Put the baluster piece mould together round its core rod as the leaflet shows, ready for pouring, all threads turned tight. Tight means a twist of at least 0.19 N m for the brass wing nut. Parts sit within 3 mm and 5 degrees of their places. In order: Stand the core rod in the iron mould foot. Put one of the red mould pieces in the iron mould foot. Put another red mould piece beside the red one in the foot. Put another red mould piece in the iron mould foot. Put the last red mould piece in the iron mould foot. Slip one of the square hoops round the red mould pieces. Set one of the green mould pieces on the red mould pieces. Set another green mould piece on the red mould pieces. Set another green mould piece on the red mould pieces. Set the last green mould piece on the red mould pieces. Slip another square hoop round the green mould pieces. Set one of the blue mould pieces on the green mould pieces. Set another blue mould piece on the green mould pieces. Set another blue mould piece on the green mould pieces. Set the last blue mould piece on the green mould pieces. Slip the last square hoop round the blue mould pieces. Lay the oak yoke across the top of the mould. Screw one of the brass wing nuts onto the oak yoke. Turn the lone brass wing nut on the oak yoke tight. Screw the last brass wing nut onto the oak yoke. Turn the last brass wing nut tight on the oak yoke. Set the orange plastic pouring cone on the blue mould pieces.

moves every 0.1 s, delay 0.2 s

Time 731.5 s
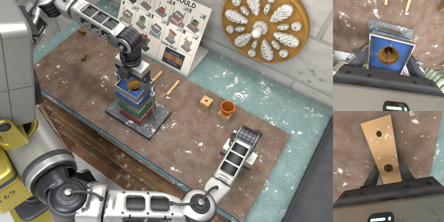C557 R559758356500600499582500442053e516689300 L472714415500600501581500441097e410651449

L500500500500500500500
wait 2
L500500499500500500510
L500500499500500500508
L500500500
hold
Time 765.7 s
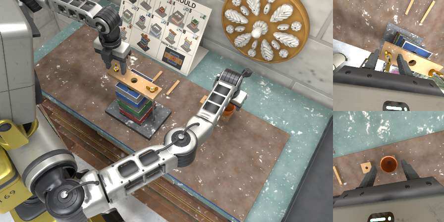C557 R558737411518595525581500442068e507680338 L456705426500600499590500456050e391652457

L500500500500500500460
L499500500500500500460
hold
L500500500500504500500
L500500500500523500500
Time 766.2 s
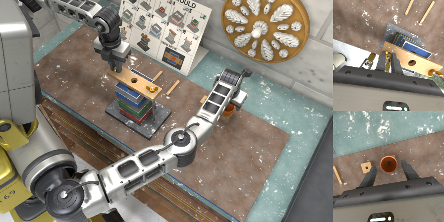C557 R558737411518595525581500442068e507680338 L456705426500600499590500457015e391652457

L500500500500543500500
L500500500500551500500e501505502
L500500500499553500500
L500500500499554500500
L500500500500553499500
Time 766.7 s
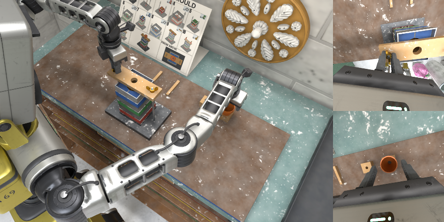C557 R558737411518595525581500442068e507680338 L456705426500600500546500411015e392654458

L500500500500553499500
L500500500500553500500e500504501
L500500500500548500500
L500500500499543500500
L500500500499538500500
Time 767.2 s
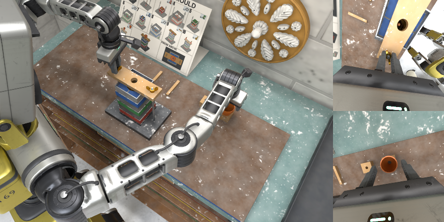C557 R558737411518595525581500442068e507680338 L456705426500600500449500414015e392658459

L500500500500533500500
L500500500500527500500
L500500500500522500500
L500500500500513500500
hold
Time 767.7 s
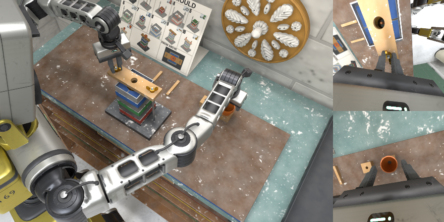C557 R558737411518595525581500442068e507680338 L456705426500600499409500458016e393661460

L501500500500503500500
hold
L501500500500503500532
hold
hold
hold
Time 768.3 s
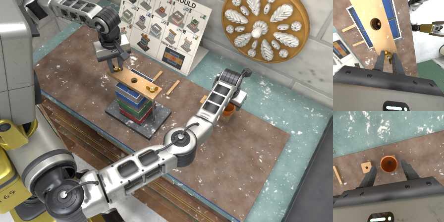C557 R558737411518595525581500442068e507680338 L456705426500600500407500464036e393661460

R500501500 L499499500
R500507500 L498494500
R500513500 L495487501500499500500
R500516500 L482479504500496500500e481489502
R499516500 L466476508500493500540
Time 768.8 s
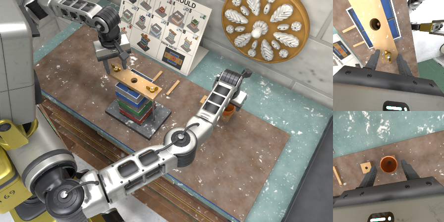C557 R558738411518595525581500442068e507681338 L456704426500600499406500466048e393661460

R499512500 L451486512500486500540
R500508500 L442499514500480501540
R500504501 L442505514500480501512
R500501500500500500474 L447506512500485501500
L462505509500492501500
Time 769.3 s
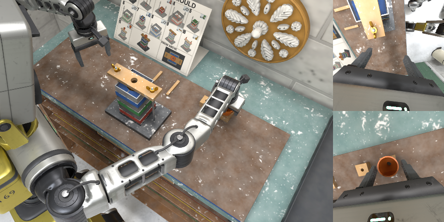C557 R558746411518595525581500442068e506684339 L435697431500600500415500447088e372660462

R500500500 L478503505
L491501502
hold
hold
L500500500
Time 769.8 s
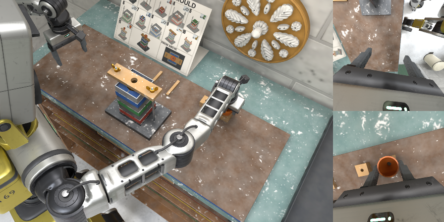C557 R558746411518595525581500442053e506685340 L418699435500600500424500435090e353665460

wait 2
R500497500
R500493500
R500488500
R500483500
R498472500
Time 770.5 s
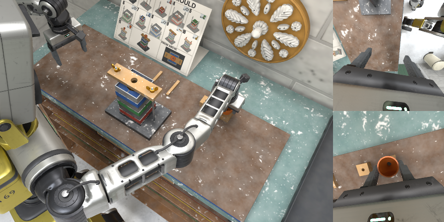C557 R558744411518595525581500442053e506684339 L418699435499600500424499436090e354665460

R492461500500499501500
R477456500500497501500
R463455501499494500500
R454457501498488500500
R450460501498482501500
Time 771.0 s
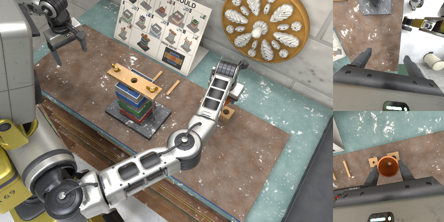C557 R551725412517595526583500444053e510675334 L418699435499600500424499436090e354665460

R449461501498478502500
R449460502498475502500
R449460502498474501500
R448460502499473501500
R448460502500473501500
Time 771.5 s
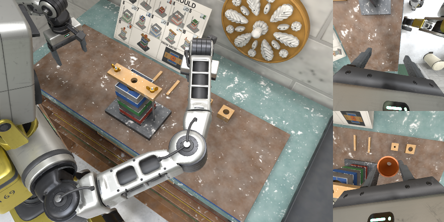C557 R524702413506596527598499479053e511663327 L418699435499600499424499436090e354665460

R448461502501473501500
R445468503502474501500
R442478503502476501500
R440493502502483501500e493492509
R443507501501491501500
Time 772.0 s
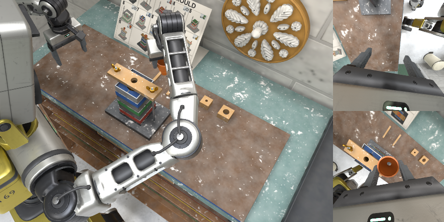C557 R494683414492596528596500529053e508654330 L418699435499600500424499436090e354665460

R459519501501496501500
R477526501
R490523501
R497514500
R500506500
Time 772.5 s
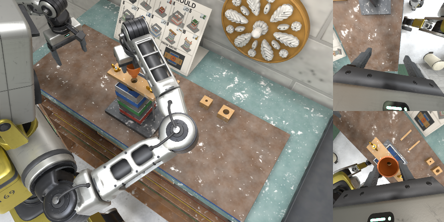C557 R472690415487595528591500541053e506654334 L418699435499600500424499436090e354665460

hold
hold
hold
R500502500
R500505500
R500508500499500500500
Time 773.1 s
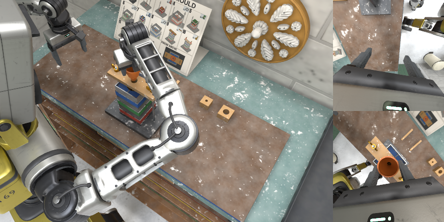C557 R471692415487595529591500541053e506656334 L418699435500600500424499436090e354665460

R500509500
R500510500
R500511500
R500511500
R500510500
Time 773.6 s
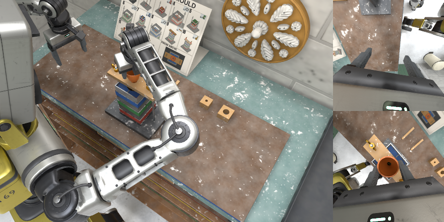C557 R471697415487595528591500541053e507658335 L417699435500600500424499436090e354665460

hold
hold
hold
R500500500500500500510
R500500500500500500508
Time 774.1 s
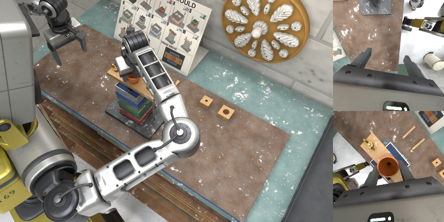C557 R471700415487595528591500541053e507660334 L418699435500600500424499436090e354665460

hold
hold
R500497500
R500490500
R500476496
R500460489
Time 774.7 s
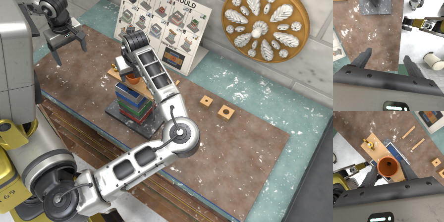C557 R471699415487595528591500541062e507660334 L418699435499600500424499436090e354665460

R501460474500500499529
R502476454
R502493439496500498500
R503504433489500496500
R503510433484500493500
